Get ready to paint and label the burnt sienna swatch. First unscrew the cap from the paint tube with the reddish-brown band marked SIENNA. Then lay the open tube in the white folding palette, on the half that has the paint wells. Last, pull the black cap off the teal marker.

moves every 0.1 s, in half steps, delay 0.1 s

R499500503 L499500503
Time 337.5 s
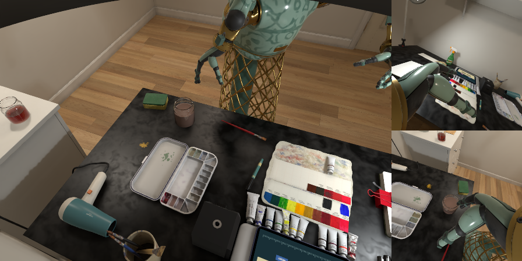C551 R510632409505585448424537553080t513490603i518589604m503590605e550549452 L628619397410537475473500596081t513510603i518411604m503411605e668577477

Lm500501500
Li498500500m500516499
Li496500500m500537488
Li496500500m501548468
Li497500500m502537463
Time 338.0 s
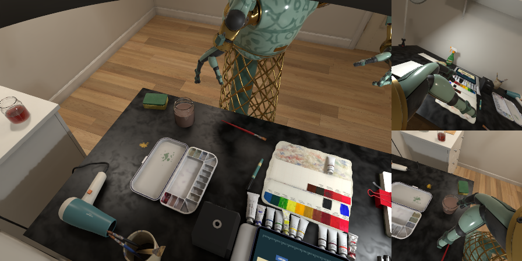C551 R510632409504585448424536553080t513490603i518589604m503590605e550549452 L628619397410537475473500596069t513510603i515411604m504446594e668577477

Lm502518471
Lm501505487
Lm500502494
Lm500500496
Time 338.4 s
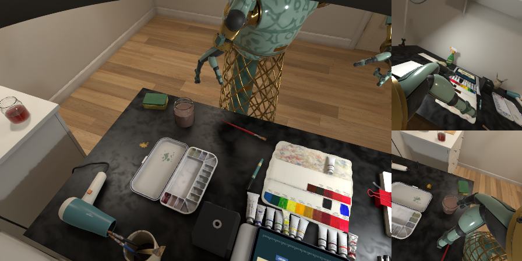C551 R510632409504585448424536553080t513490603i518589604m503590605e550549452 L628619397410537475473500596060t513510603i513411604m505464566e668577477

R500500500501496502500
R506502489506484504500
R517506472515460509500
R529512454526434517500
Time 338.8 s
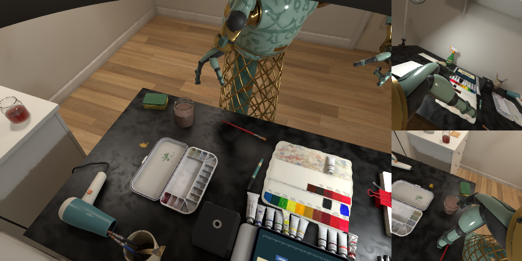C551 R511632407507587452418533547080t513490603i518589604m503590605e551549452 L628619397410537475473500596061t513511603i513411604m505463563e668577477

R548518437536410524500
R571528426542388528500e510522451
R595540420547370531500
R618550420549354530500
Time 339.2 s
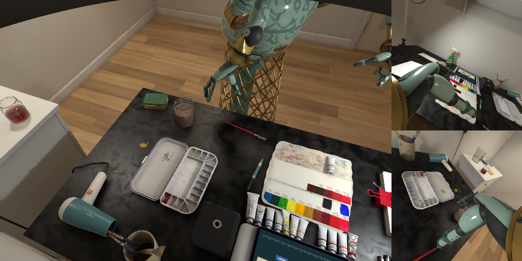C551 R527639391510599493404507471080t513490603i518589604m503590605e554555440 L628619397410537475473500596061t513511603i513411604m505463563e668577477

R645558426545344531500e512544439
R666560437538340530500e510550440
R680556449526342526500e513558441
R686544459513350521500e511562446
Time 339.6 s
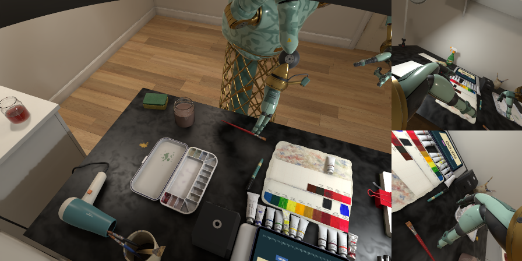C551 R561652378475595516487513402080t513490603i518589604m503590605e557565428 L629619397410537475473500596061t513511603i513411604m505463563e668577478

R683528467500362515500e508564451
R667510471487380510500e506564457
R646492471478400505500e504562462
R619480469473420502500e502558469
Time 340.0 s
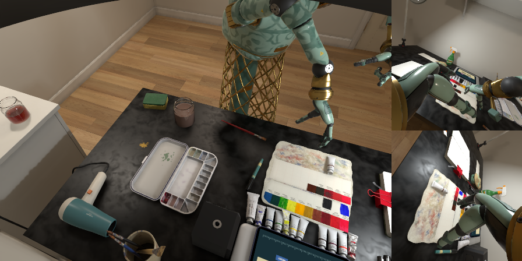C551 R597654370464591480568511428080t513490603i518589604m503590605e559578419 L629619397410536475473500596061t513511603i513411604m505463563e668577478

R588474467470440501500e501552476
R560472467472456500500e499546481
R536476472477470501500e496538484
R518484480483482500500e500528489
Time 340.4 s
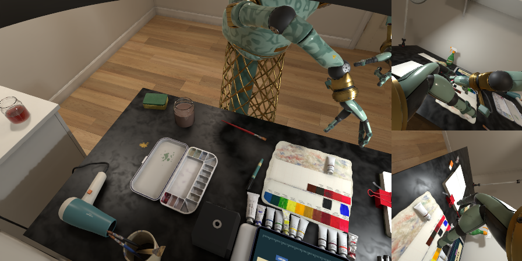C551 R613649362474584452589502455080t513490603i518589604m503590605e559586415 L629619397410536475473500596061t513511603i513411604m505463563e668577478

R505492491
hold
hold
R495500504498500501500
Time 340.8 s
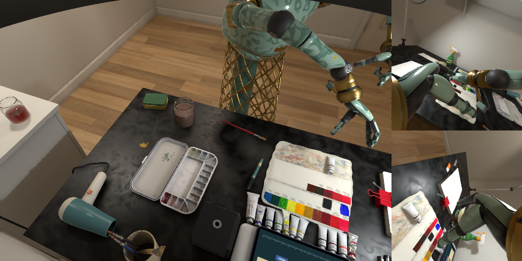C551 R614648360476582448591500458080t513490603i518589604m503590605e559587415 L629619397410536475473500596061t513511603i513411604m505463563e668577478

hold
R495502504 L496502502
R497514503e501524497 L496514502e496516491
R497530503e501540497 L494530502e497532493
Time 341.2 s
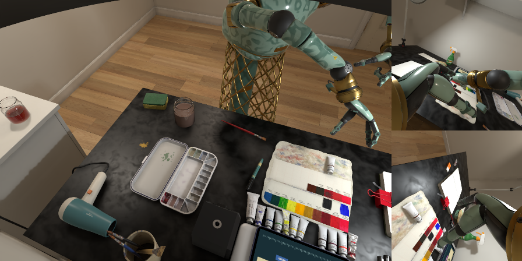C551 R614648360475582448591500458080t513490603i518589604m503590605e559587415 L629619397410536475473500596061t513511603i513411604m505463563e668577478

R494544502e504550498 L496544502e499546492
R494550502e504552498 L497550503e501550491
R495546504e504550498 L497544503e499544492
R495540504e504546500 L497540503e497542493
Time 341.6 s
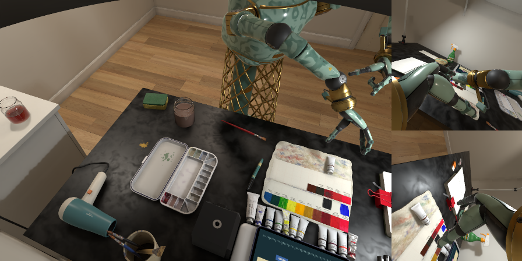C551 R614658360475582448591500458080t513490603i518589604m503590605e559596415 L629629397410536475473500596061t513511603i513411604m505463563e668585477

R495538504e504546500 L496538502e497542493
R497538503e504548498 L496538502e496542491
R497538503e502548499 L496538502e496540491
R495534504e502542499 L497532503e495536493
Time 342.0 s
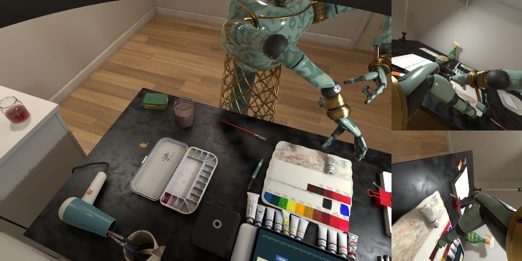C551 R614666360475582448591500458080t513490603i518589604m503590605e559604415 L629638397410536475473500596061t513511603i513411604m505463563e668594477

R495520504e500532500 L497520503e492524497
hold
hold
hold
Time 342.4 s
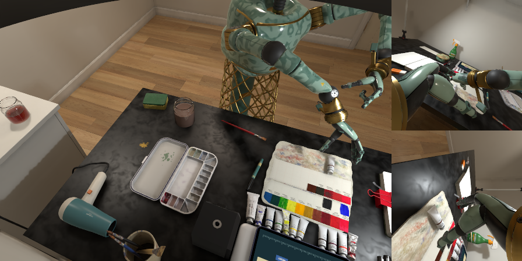C551 R614670360475582448591500458080t513490603i518589604m503590605e559610415 L629641397410536475473500596061t513511603i513411604m505463563e668599478

hold
hold
R494508500505500496500t500508501i500492501m500492500 Lt500492501i499508501
R492514497510500494500t500512501i500488501m500488500 Lt500488501i499511501
R490518496515500494500t500512501i500487501m500488500 Lt500487501i500513501
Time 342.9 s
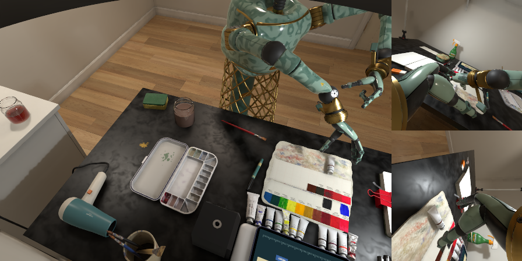C551 R614671360476583449591500458080t513491604i518587605m503588605e558610414 L629641397410536475473500596058t513509604i513413604m505463563e668599478

R490520496515498494500t500512500i500489500m500488500 Lt500488500i500513500
R490520496514498492500t500512500i500489500m500488500 Lt500488500i500513500
R491520495514500492500t500512500i500490500m500488500 Lt500487500i500512500
R491520495514500492500t500507500 Lt500498500i500501500
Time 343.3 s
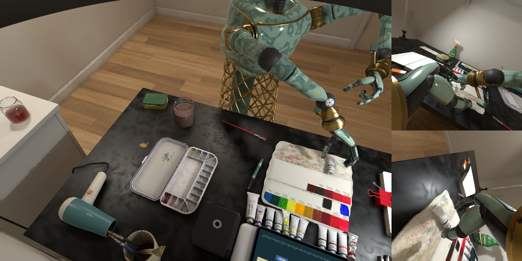C551 R613675358481590460591500458049t513508605i518570606m503571605e556616412 L628641397410536475473500596032t513492605i513432605m505463563e668599478

R491520495512500493500t500509499i500495499m500497499 Lt500490499i501509499m500500499
R492518497t500501500i500497500m500497500 Lt499500500i500503500
R493516499t500503500i500497500m500496500 Lt500497500i500505500
R494510502t501510498i500492499m500495499 Lt500499500
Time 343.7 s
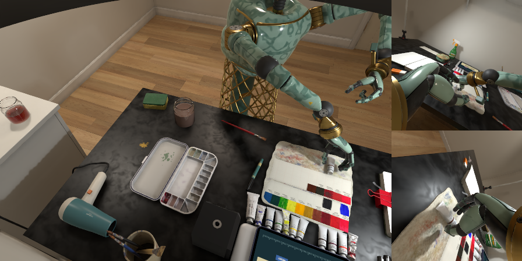C551 R612679356485593466591500458036t513516604i518564605m504565605e555621411 L628641397410536475473500596021t513485604i513439605m505463562e668599478

R495504504t500502500i500498500m500498500 Lt501484497i501515497m500500499
R495502504t501510498i500493498m500497499 Lt500497500i500501500m500500501
Rt499496501i500503501m500501501 Lt501491498i501508498m500500499
Lt500505501i500493501m500500501
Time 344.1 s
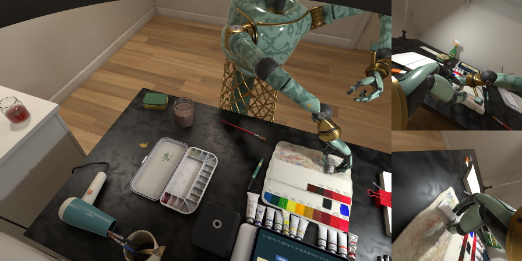C551 R612681355485593466591500458027t513521604i518559605m504561605e556622411 L629641397410536475473500596009t513477603i513447604m505463561e668599478

Ri500505501
Ri500503500 Li499494501
Rt500499500
R494500507 L496500502
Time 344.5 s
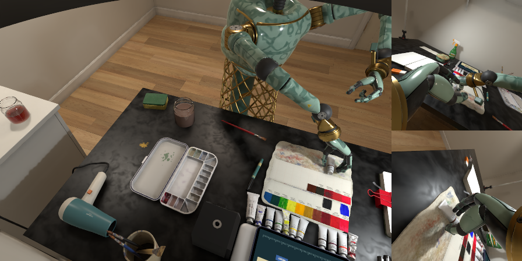C551 R612681356485593466591500458032t512517605i518562605m504562605e556622411 L628641397410536475473500596016t513481604i513441605m505463562e668599478

R493500509 L494500502
R493500509
L495498504
hold
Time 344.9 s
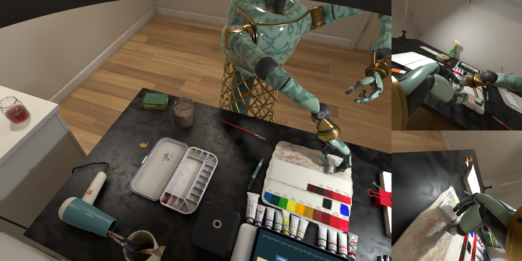C551 R611681356485593466591500458032t512517604i518563605m504562605e555621411 L628641397410537475473500596017t513482604i513440605m505463562e668599478

Ri501499500
Rt500503500i500497500m500496500
Rt500505500i500495500m500495500
Ri500495500m500495500
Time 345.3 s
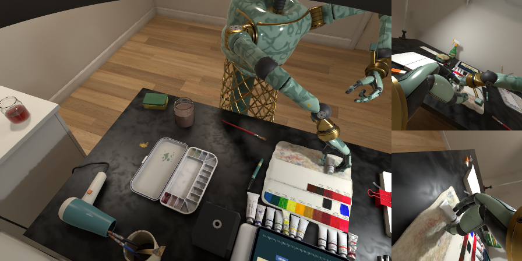C551 R611681356485593466591500458030t512518604i518562605m504560605e555621411 L628641397410536475473500596017t513482604i513440605m505463562e668599478

Rt500504500i500495500m500495500
Rt500504500i500495500m500495500
Rt500504500i500495500m500495500
Rt500504500i500495500m500494500
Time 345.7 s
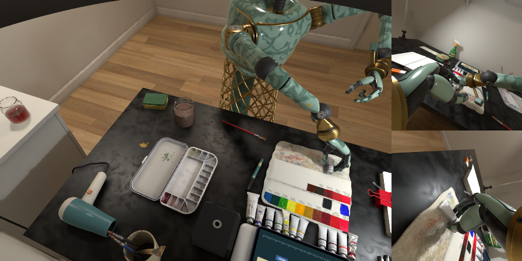C551 R611681356485593466591500458018t513523605i518556606m504554606e555621411 L628641397410536475473500596017t513482604i513440605m505463562e668599478

Rt500499500i500494500m500499500
Ri500494500
Ri500493499
Rt501506499i500497499m500497499
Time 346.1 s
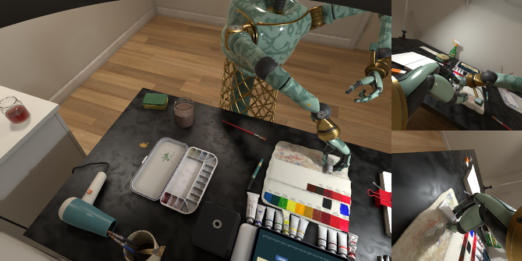C551 R611681356485593466591500458018t512522605i518552606m504553606e555621411 L628641398410536475473500596017t513482604i513440605m505463562e668599478

Rt501511498i500495498m500495499
Rt502516496i500492497m500494498
Rt501516496
Rm500495498
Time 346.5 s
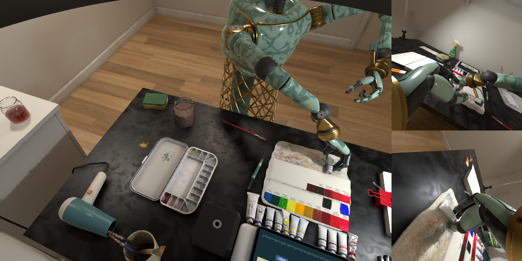C551 R611681356485593466591500458014t513524605i518551605m503551606e555621411 L628641397410536475473500596017t513482604i513440605m505463562e668599478

R496492506i499491497
R496484506500498500500m500494498
R492462512498486496500 L493498505498500496500
R486442523495470493500 L491496510497498493500
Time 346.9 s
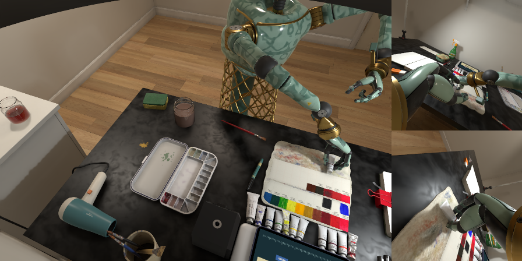C551 R611679356485593466592500460014t513524605i518551605m503551606e554620411 L628641397410537475473500596017t513482604i513440605m505463562e668599478

R477436539489450489500 L482492518497496486500
R471442551483436485500 L473488524497494482500
R469452556477432486500 L470490521497496482500e523528521
R469464556474432489500 L477494518497498486500e530546516
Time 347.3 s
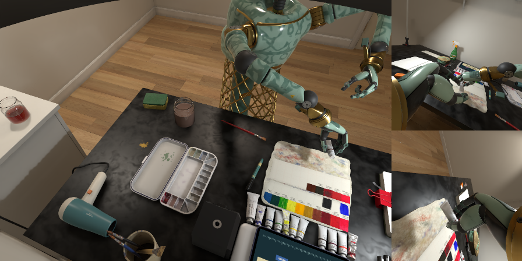C551 R607665364509589455599489499014t513524605i518551605m503551606e537614409 L624639401416546471471506595017t513482604i513440605m505463562e670599483

R471474557470434490500 L486498514499500492500e523550510
R470482560464436491500 L489500511500500494500e516544502
R467486563458434491500 L486500512499498492500e511534500
R465490568452434494500 L480496515498498490500e505522496
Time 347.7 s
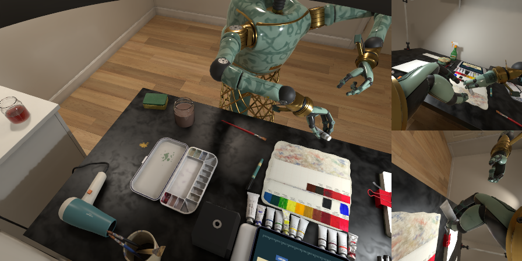C551 R601659378543572446583491554014t513524605i518551605m503551606e515624412 L622639403420552470471509595017t513482604i513440605m505463562e676611487

R465494568444438495500 L471494518497498486500
R466498566439440494500 L461496522496496480500
R467502563435444494500 L453502523495496476500
R470506560432450493500 L445508520497496476500
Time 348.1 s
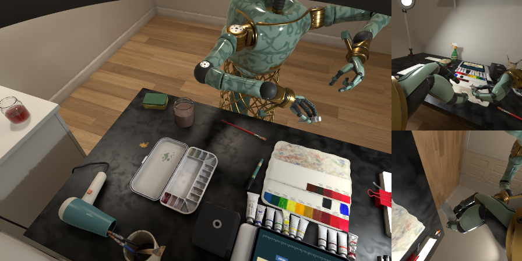C551 R594657392571544445552520583014t513524605i518551605m503551606e504629418 L614638407429562466470516594017t513482604i513440605m505463562e676613484

R475508551430458492500 L446518511497496477500
R480508541432466493500 L451526501496498480500
R487506527448476493500 L466524496497498488500
R493502516464484495500 L479518496500500494500
